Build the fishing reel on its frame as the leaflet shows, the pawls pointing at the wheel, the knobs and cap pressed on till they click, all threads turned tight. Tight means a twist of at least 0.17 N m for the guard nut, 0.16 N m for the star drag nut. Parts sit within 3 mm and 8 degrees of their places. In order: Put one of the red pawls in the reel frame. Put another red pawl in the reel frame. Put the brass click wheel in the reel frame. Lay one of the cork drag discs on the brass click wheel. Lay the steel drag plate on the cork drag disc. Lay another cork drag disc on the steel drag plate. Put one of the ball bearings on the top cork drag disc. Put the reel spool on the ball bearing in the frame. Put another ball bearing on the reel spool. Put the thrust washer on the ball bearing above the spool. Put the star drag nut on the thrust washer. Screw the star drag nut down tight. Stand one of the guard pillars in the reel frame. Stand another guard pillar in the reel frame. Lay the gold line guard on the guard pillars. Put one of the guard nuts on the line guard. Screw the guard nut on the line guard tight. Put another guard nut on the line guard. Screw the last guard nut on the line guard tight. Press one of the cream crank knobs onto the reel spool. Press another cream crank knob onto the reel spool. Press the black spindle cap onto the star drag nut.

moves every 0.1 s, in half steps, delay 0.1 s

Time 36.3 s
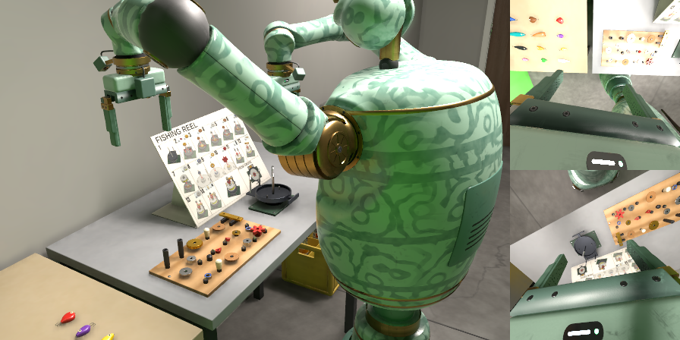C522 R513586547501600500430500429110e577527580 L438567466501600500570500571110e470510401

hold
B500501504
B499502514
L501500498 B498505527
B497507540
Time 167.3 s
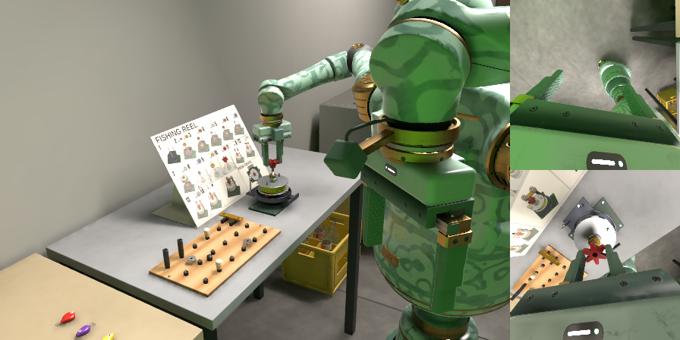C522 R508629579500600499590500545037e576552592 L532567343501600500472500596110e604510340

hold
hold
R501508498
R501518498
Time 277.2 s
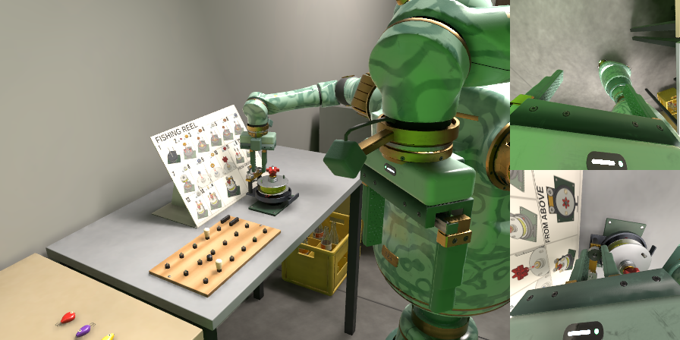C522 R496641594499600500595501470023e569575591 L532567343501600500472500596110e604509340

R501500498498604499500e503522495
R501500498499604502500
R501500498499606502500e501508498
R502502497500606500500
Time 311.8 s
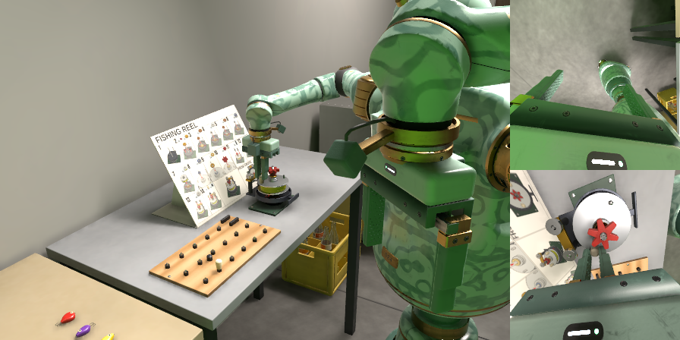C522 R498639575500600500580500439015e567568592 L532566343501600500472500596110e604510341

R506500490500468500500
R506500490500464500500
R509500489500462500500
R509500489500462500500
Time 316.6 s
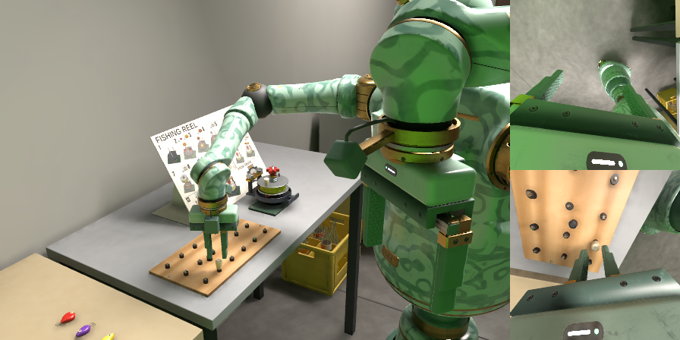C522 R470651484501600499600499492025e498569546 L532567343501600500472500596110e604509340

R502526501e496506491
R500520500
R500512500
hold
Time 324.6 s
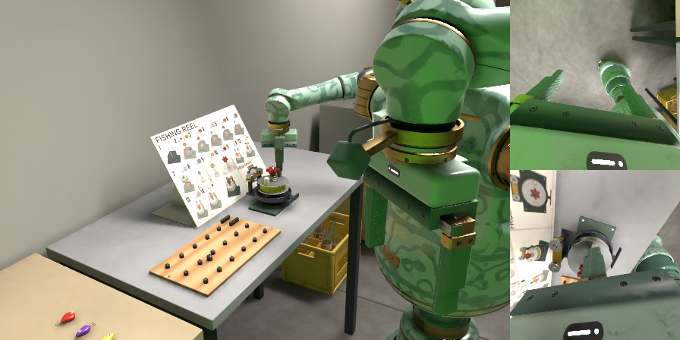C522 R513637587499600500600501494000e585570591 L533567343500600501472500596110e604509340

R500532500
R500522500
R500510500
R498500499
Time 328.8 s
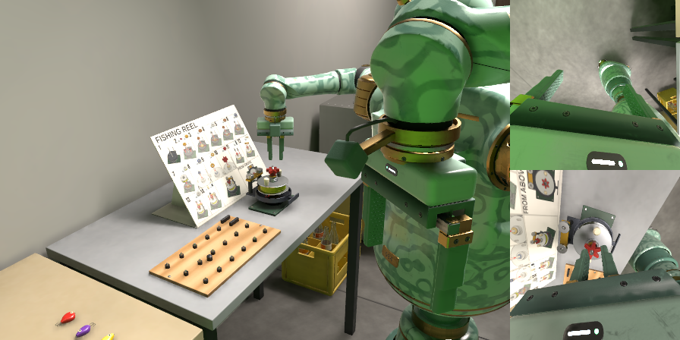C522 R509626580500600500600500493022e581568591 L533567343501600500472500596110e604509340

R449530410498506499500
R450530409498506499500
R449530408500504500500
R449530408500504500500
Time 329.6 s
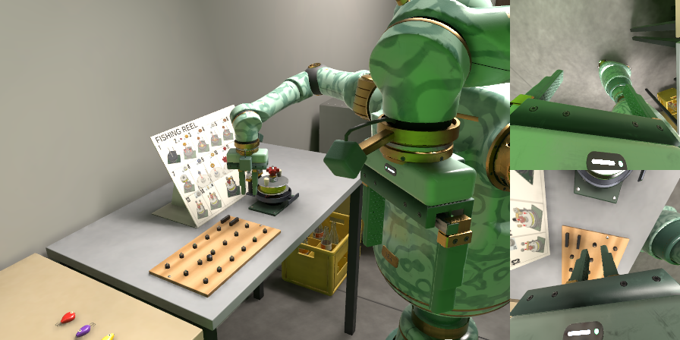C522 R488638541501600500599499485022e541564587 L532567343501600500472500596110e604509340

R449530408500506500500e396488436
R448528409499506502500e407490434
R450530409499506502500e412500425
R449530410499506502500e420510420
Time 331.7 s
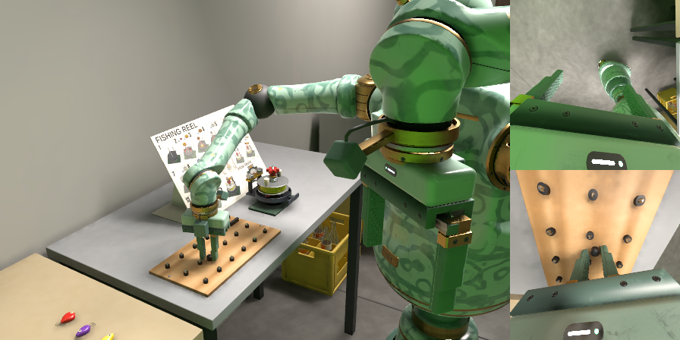C522 R463660496501600500597499475022e499570549 L532567343501600500472500596110e604509340

hold
R500498500499500502478
hold
hold
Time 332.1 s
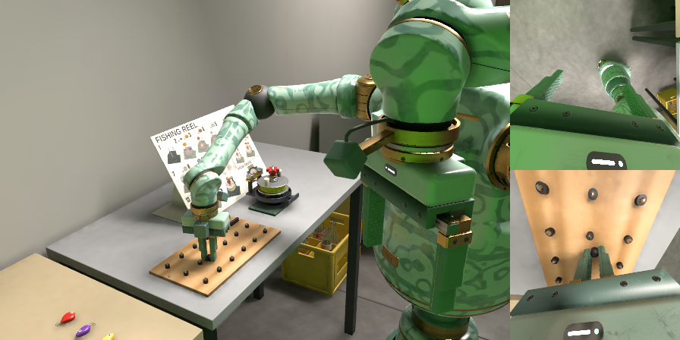C522 R463661496500600499597500475014e499571549 L532567343501600500472500596110e604509340

R502500501
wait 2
R502486501
R503470507
R517460529
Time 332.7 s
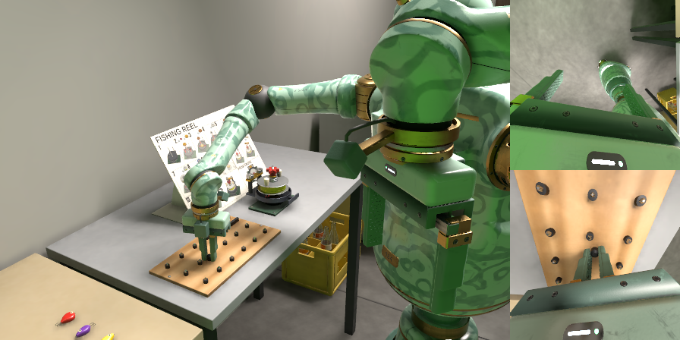C522 R463660496500600499597500475014e500570549 L532567343501600500472500596110e604509340

R533456558501502498500
R544460578
R548466586500502500500
R549468589500502500500
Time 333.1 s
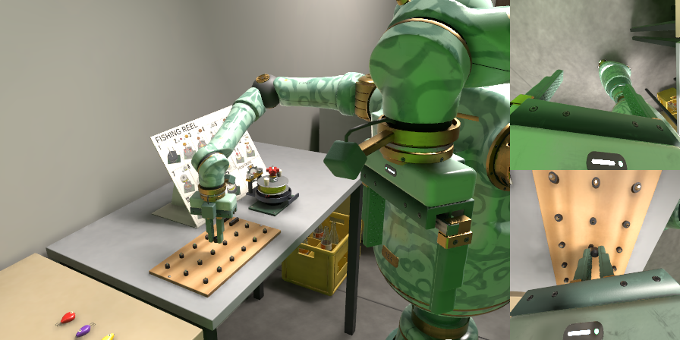C522 R468651507500600500597500474014e506565561 L532567343501600500472500596110e604509340

R549468589501502498500
R549470589501502498500
R549470589501502498500
R549470589501502498500
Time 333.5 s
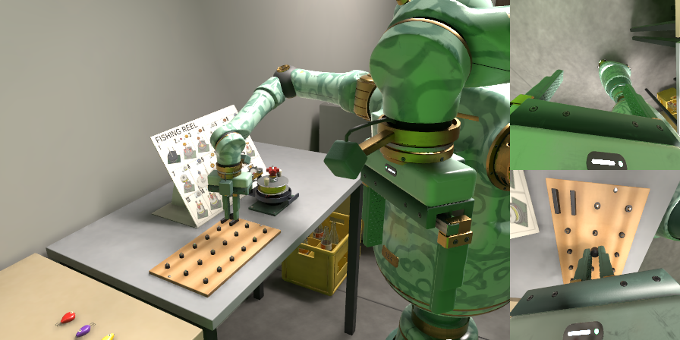C522 R478645525500600499596500473014e522563577 L532567343501600500472500596110e604509340

R550468591501502498500
R551468590501504498500
R549468589
R549470589e603526523
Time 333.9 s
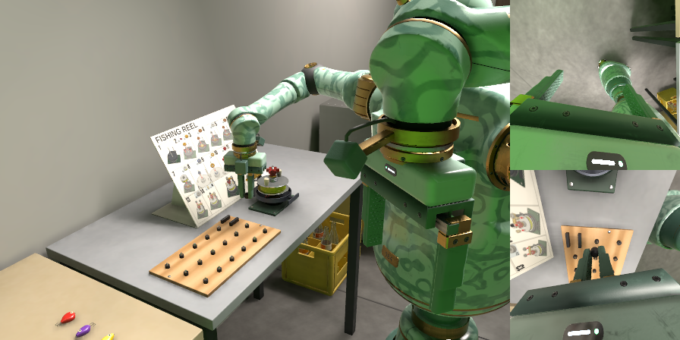C522 R489638544500600499596500471014e544565588 L532567343501600500472500596110e604509340

R550470591500502500500e600524517
R550470591e595516509
R550468591503502499500e584504505
R545470584503502499500e570500501
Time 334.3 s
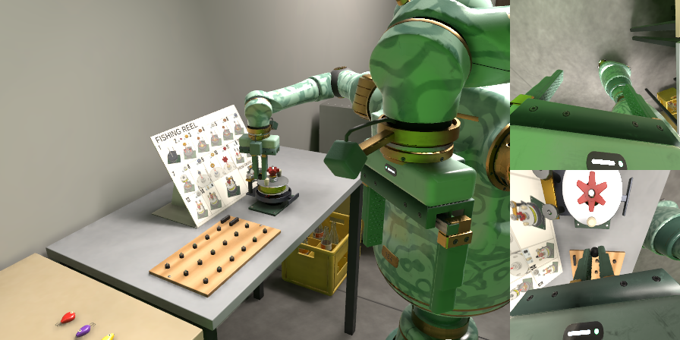C522 R499632562500600498595500470014e565569592 L532566343501600500472500596110e604509340

R539476573
R527486552501502498500
R514496530
R506500513
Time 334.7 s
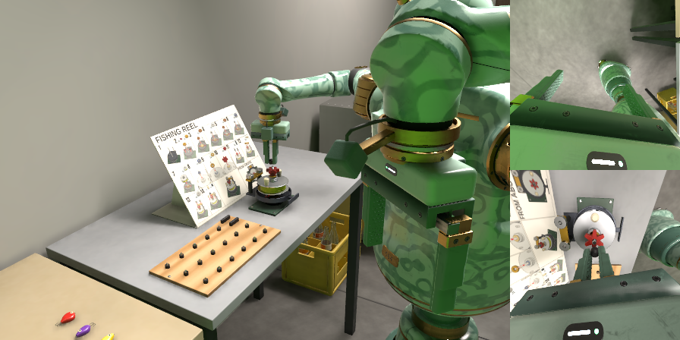C522 R507627577500600499595500469014e578569592 L532566343501600500472500596110e604509340

hold
R500500500
hold
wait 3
R500506500
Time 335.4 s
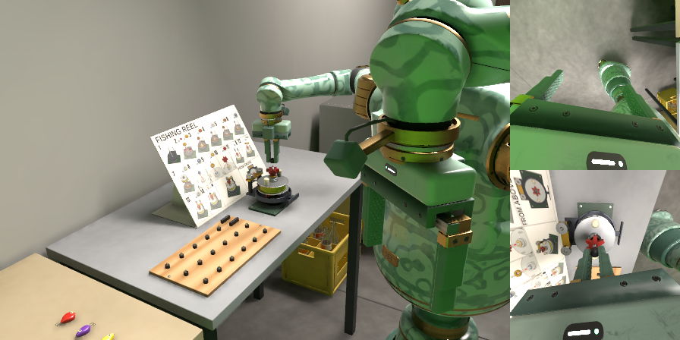C522 R507627579501600500595499468014e579568592 L532567343501600500472500596110e604509340

R499514497
R499516497
R500512500502500501500
R500510500
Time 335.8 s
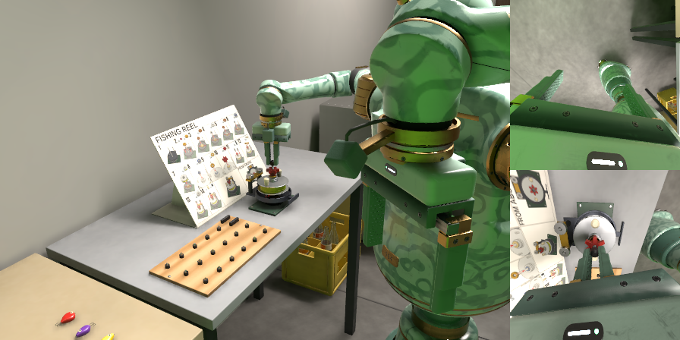C522 R507629578501600500595499468014e578569592 L532567343501600500472500596110e604509340

R502508501
hold
R500500500
hold
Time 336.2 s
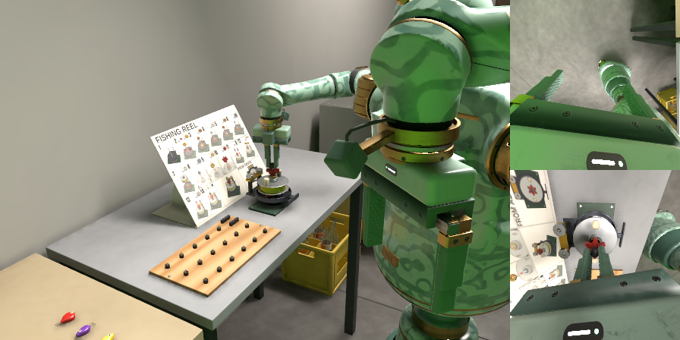C522 R507631579500600500595500468014e578569592 L532567343501600500472500596110e604509340

R500500500
hold
R500506500
R500512500
R500514500
R500516500
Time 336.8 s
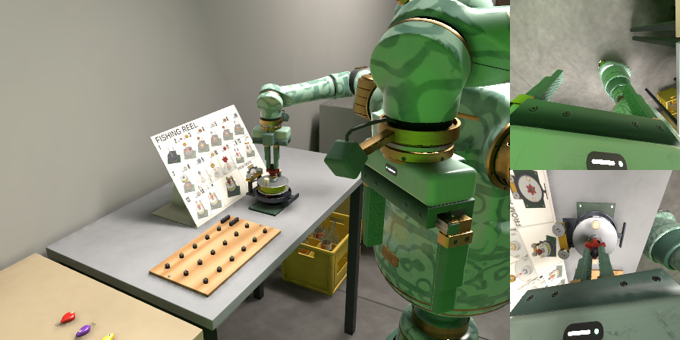C522 R507632579500600500595500468014e578569592 L532567343501600500472500596110e604509340

hold
R502516501
hold
hold
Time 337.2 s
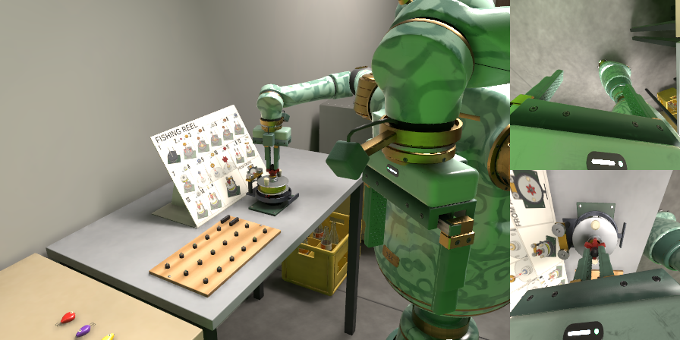C522 R507632578500600500595500468014e578569592 L533567343501600500472500596110e604509340

R500510500
R500504500
R500500500
R500496500
R500494500e500506500
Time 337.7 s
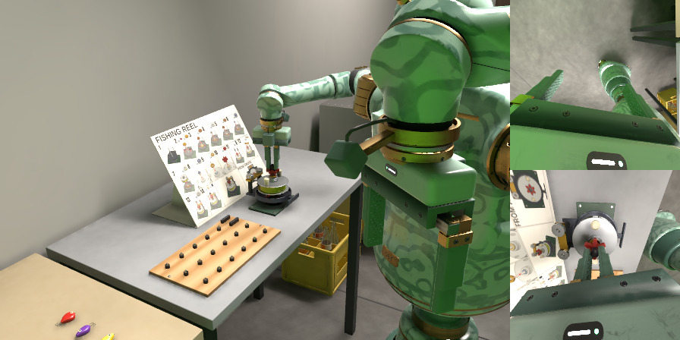C522 R507632578500600500595500468014e578569592 L532567343501600500472500596110e604509340

hold
hold
hold
R500494500500500500510
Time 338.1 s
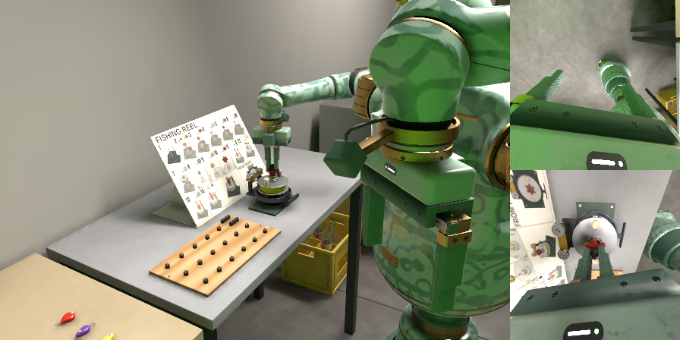C522 R507632578500600500595500468014e578570592 L532566343501600500472500596110e604509340

R500494500500500500507
hold
hold
hold
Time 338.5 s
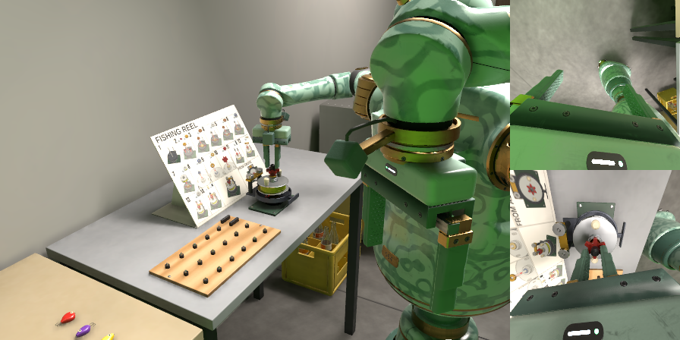C522 R507631578500600500595500468021e578570592 L532567343501600500472500596110e604509340

hold
hold
R500486500
R502470501
R507456500
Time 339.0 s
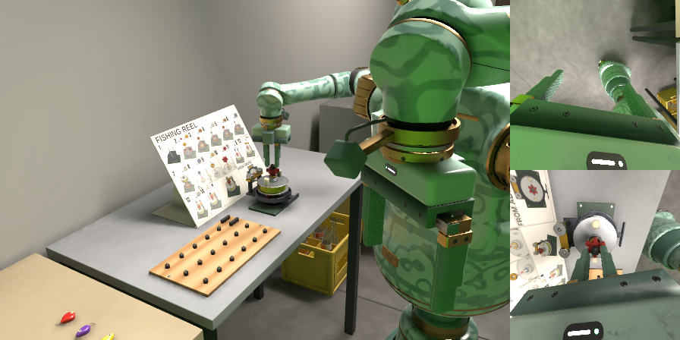C522 R507629579500600500595500468021e578569592 L532567343501600500472500596110e604509340

R518446502500500500540
R535436500500500500540
R550432503500500500540e547486492
R553436502500500500519e548488490
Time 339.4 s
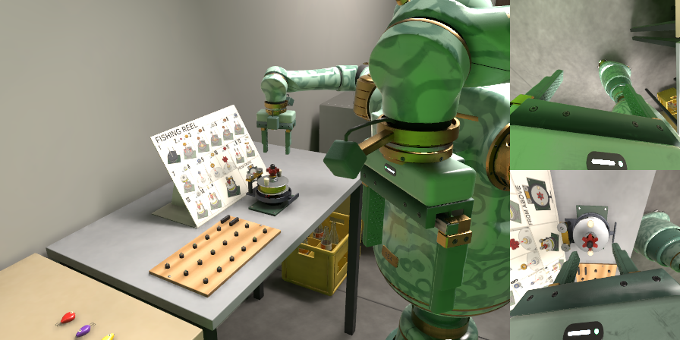C522 R512617579500600500595500468074e583566591 L532567343501600500472500596110e604509340

R547444503e544486489
R534460502
R521476501499500497500
hold
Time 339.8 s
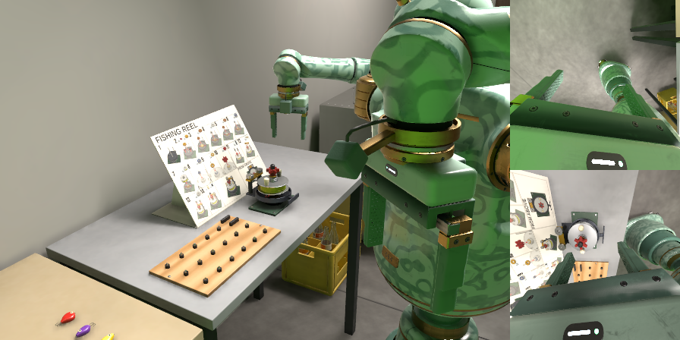C522 R521607579500600500595501469079e592564589 L532567343501600500472500596110e604509340

hold
R502500501
hold
hold
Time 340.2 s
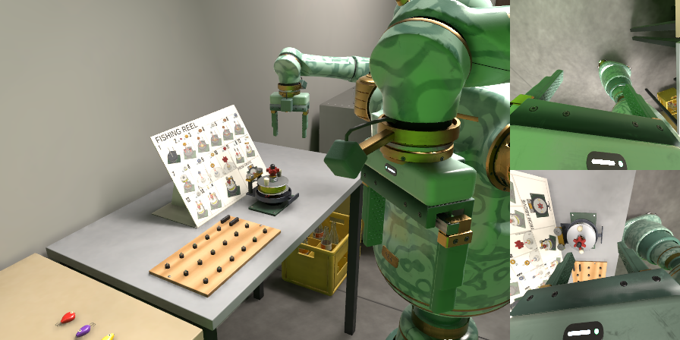C522 R521606579500600500595500469079e592563589 L532567343501600500472500596110e604509340

hold
hold
hold
hold
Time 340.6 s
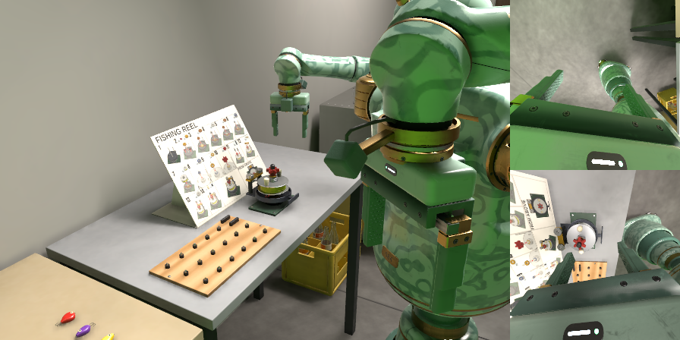C522 R521606579501600500595499468079e592563589 L532567343501600500472500596110e604509340

done
